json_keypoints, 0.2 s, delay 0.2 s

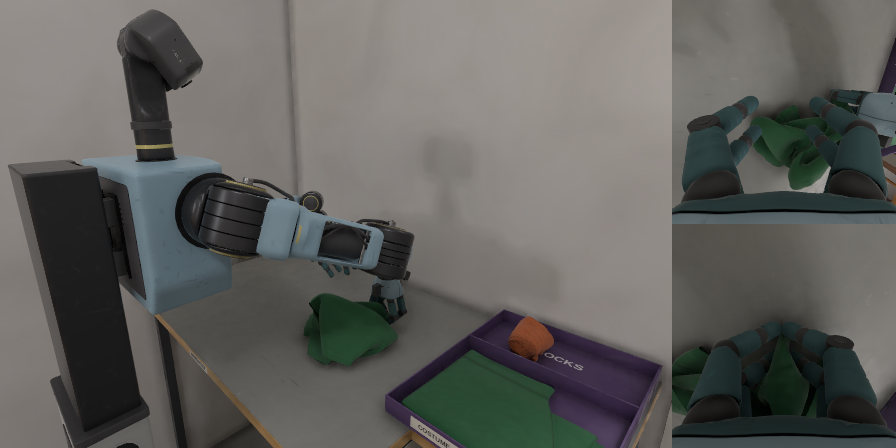R 554 -126 25, 0 0 -100, -2 -100 0, 0, tips 18 -10 128, 19 5 128, -19 8 129, -19 -10 129. L 562 54 126, 18 -36 -91, 3 -93 37, 52, tips 18 34 131, 19 -34 131, -19 -34 131, -19 34 131. Base. Camera -193 -722 574, 66 70 -27, 72 -69 -3
{"right": {"points": [553.5, -125.7, 145.3, 553.8, -116.1, 25.2, 553.4, -136.1, 25.3], "thumb": [18.5, -9.8, 128.4], "index": [18.6, 5.3, 127.5], "middle": [-18.6, 8.5, 128.9], "ring": [-18.6, -10.3, 129.2]}, "left": {"points": [539.8, 97.3, 235.3, 563.0, 20.5, 139.0, 560.8, 87.4, 112.1], "thumb": [18.4, 34.1, 131.3], "index": [18.6, -34.2, 131.3], "middle": [-18.6, -34.4, 131.1], "ring": [-18.6, 33.9, 131.2]}, "base": [0.0, 0.0, 0.000]}

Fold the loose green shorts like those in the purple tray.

{"right": {"points": [551.3, -131.8, 198.0, 551.4, -121.9, 78.0, 551.0, -142.4, 78.0], "thumb": [18.5, 2.9, 122.4], "index": [18.6, -13.3, 116.6], "middle": [-18.6, -13.3, 116.0], "ring": [-18.6, 12.5, 116.2]}, "left": {"points": [539.7, 97.1, 235.3, 562.8, 20.7, 138.9, 560.6, 87.0, 112.3], "thumb": [18.4, 34.6, 131.2], "index": [18.6, -34.0, 131.3], "middle": [-18.6, -34.2, 131.1], "ring": [-18.6, 33.7, 131.1]}, "base": [-0.1, 0.0, 0.000]}
